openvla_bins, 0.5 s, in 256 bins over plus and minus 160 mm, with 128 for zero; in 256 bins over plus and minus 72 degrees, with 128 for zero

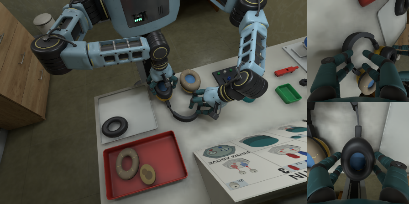R 41 -69 683, 13 49 86, -94 33 -4, 72, tips 19 -44 131, 19 44 131, -19 44 131, -19 -45 131. L 173 14 625, -43 29 85, -81 -53 -23, 20, tips 19 18 131, 19 -18 131, -19 -18 131, -19 18 131. Base. Camera 626, -13 -49 -86

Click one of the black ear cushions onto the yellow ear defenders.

128 130 131 128 128 128 141 128 128 128 128 128 128 128 128 128 128 128 128 128 128 128 128 128 128 46 128 128 128 128 128 128 128 128 128 128 128 128 128 128 128
